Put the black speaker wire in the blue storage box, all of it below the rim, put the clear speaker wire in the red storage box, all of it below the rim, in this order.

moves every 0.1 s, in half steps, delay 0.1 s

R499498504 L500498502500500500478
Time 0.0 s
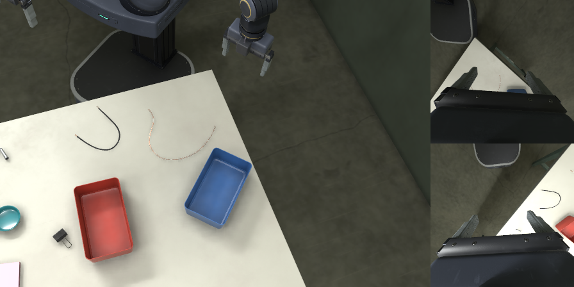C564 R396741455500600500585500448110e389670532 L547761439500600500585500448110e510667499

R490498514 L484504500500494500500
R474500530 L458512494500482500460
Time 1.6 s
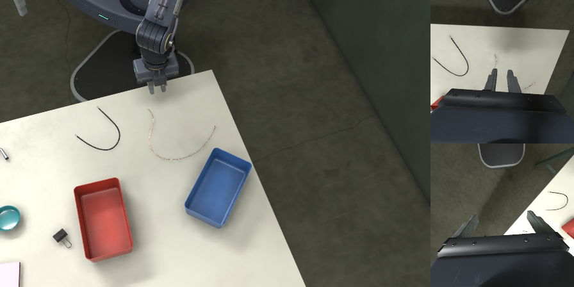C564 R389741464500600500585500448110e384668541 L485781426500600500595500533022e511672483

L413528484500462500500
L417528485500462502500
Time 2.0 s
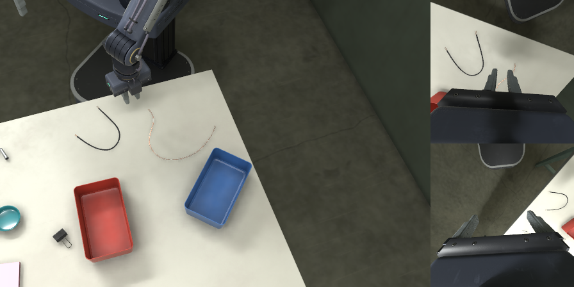C564 R389741464500600500585500448110e384668541 L468787422500600500582500557022e505677470

L441542489500470500500
L441556489500480502500
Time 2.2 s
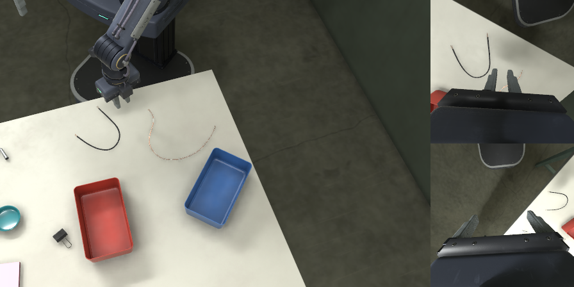C564 R389741464500600500585500448110e384668541 L459792420501600500573499568022e500681462

L452560492500490502500
L470554496498494500500
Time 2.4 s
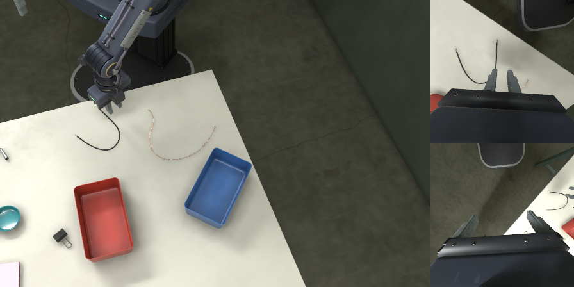C564 R389741464500600500585500448110e384668541 L455798419500600500570500571022e498683459

L486536498498496500500
hold
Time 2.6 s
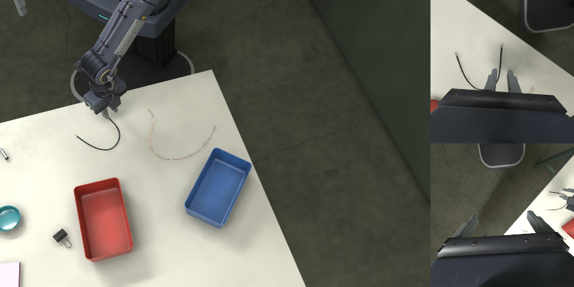C564 R389741464500600500585500448110e384668541 L453803419501600500569499572022e494687455

L500500502
hold
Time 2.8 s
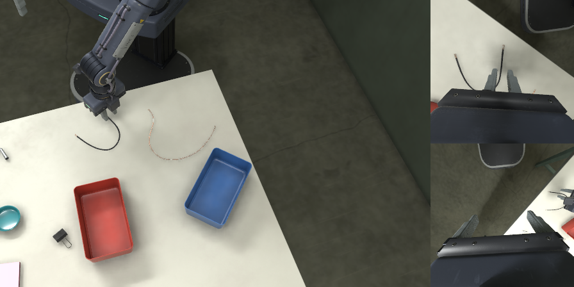C564 R389741464500600500585500448110e384668541 L452804419500600500569500572022e493688453

hold
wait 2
R499498504 L501496502
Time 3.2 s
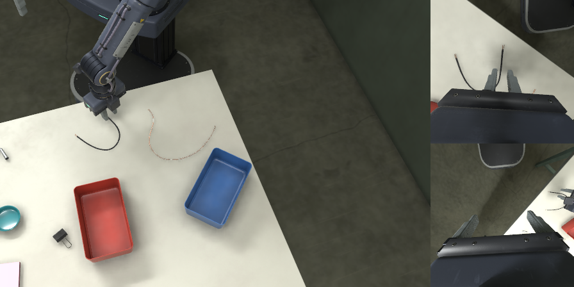C564 R389741464500600500585500447110e384668541 L452804419500600500569500572022e493688453

hold
hold
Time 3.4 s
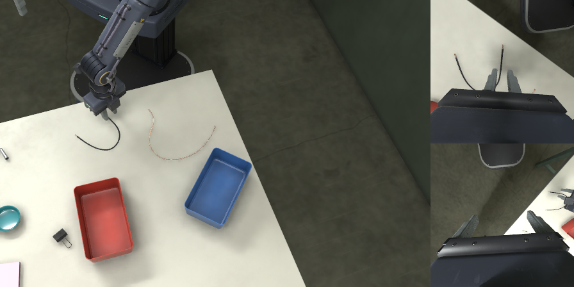C564 R389741464500600500585500447110e384668541 L452804419500600500569500572022e493688453

hold
L491506504
L484510506
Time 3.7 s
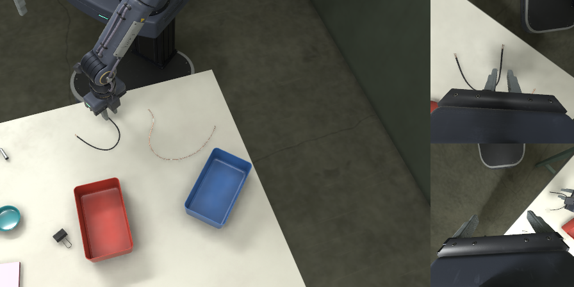C564 R389741464500600500585500448110e384667541 L452804419500600500569500572022e493688453

L486508505
hold
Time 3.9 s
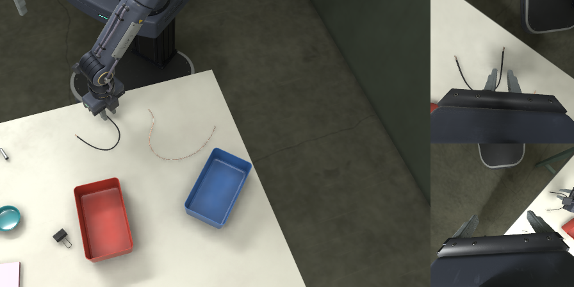C564 R389741464500600500585500447110e384668541 L450805419500600500569500572022e491688452

R499498504
hold
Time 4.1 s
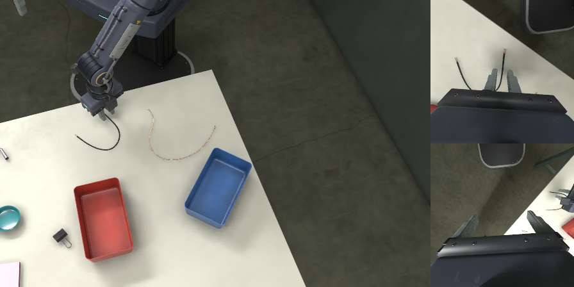C564 R389741464500600500585500448110e384668541 L450805419500600500569500572022e491689452

hold
L500504502
L500508502
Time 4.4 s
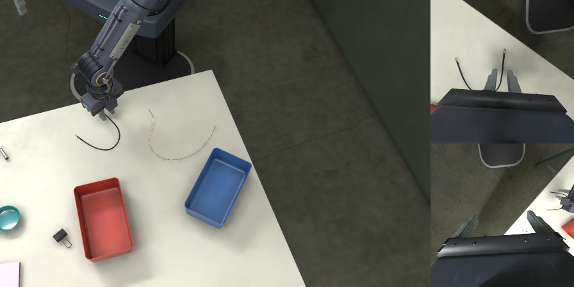C564 R388741464500600500585500447110e384667541 L450805419500600500569500572022e491689452

L500510502
L500510502
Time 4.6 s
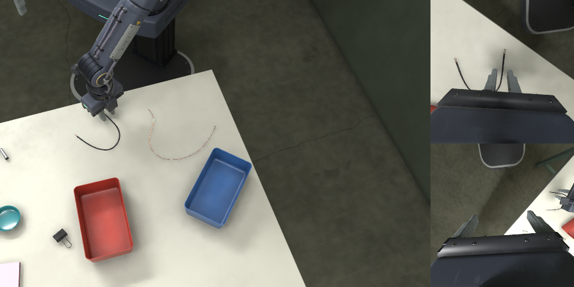C564 R388741464500600500585500447110e384667541 L450806419500600500569500572022e491689452

L500510502
L500510502
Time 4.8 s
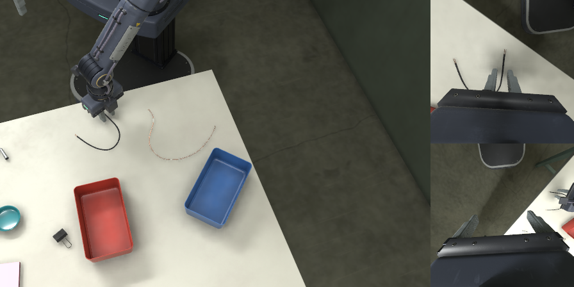C564 R388741464500600500585500447110e384667541 L450808419500600500569500572022e490690451

L500510502
L500510502
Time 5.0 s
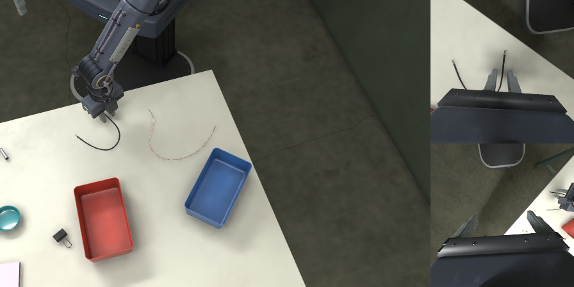C564 R388741464500600500585500447110e384667541 L450809419500600500569500572022e490690451

L500498502
hold
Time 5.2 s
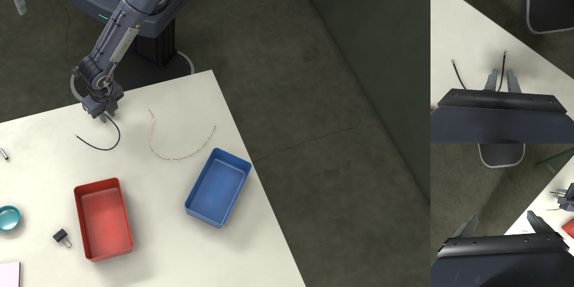C564 R388741464500600500585500448110e384667541 L450809419500600500569500572022e490690451

hold
hold
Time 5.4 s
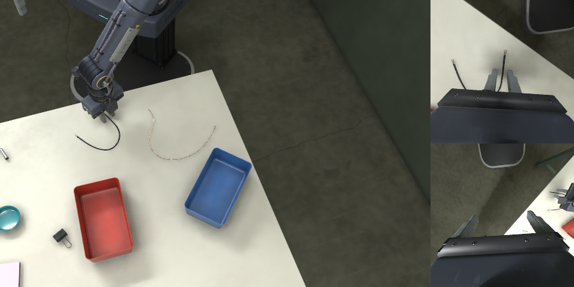C564 R388741464500600500585500448110e384668541 L450809419500600500569500572022e490690451

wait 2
L501498502500500500478
hold
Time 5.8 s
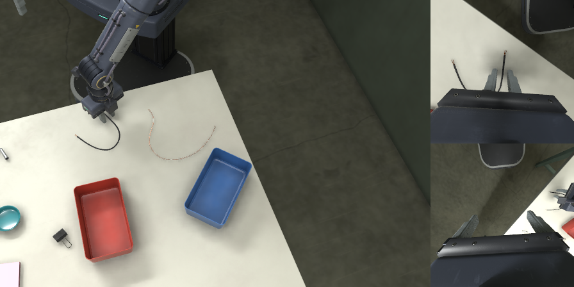C564 R388741464500600500585500447110e384667541 L450809419500600500569500572022e490690451

hold
hold
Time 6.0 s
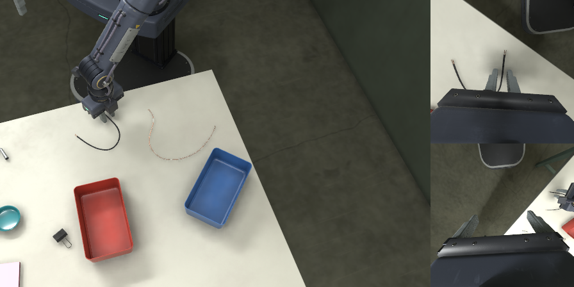C564 R388741464500600500585500448110e384667541 L450809419500600500569500572012e490690451

hold
hold
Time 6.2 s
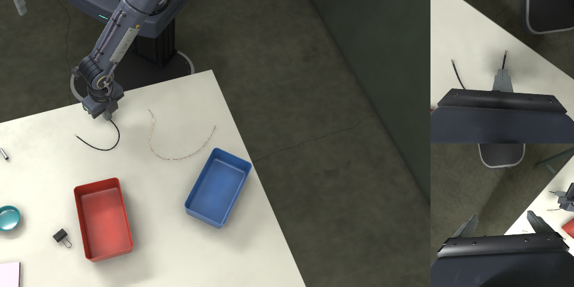C564 R388741464500600500585500448110e384667541 L450809419500600500569500572000e490690451

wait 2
L502476500500504500500
L502450500500508500500
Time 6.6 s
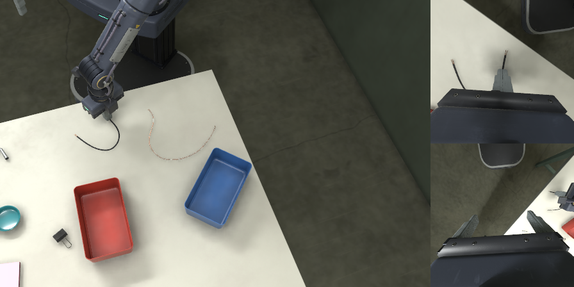C564 R388741464500600500585500448110e384667541 L450808419500600500570500572000e490690451

L505418497498514500500
L509402496498516500500
